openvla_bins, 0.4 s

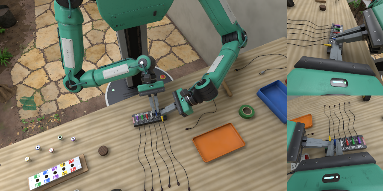R 52 64 919, 20 98 6, -98 21 -7, 6. L 89 74 928, -79 46 40, -21 -82 54, 0. Camera 865, -5 -53 -85

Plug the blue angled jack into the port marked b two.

128 131 132 130 128 128 1 128 128 128 128 128 128 0
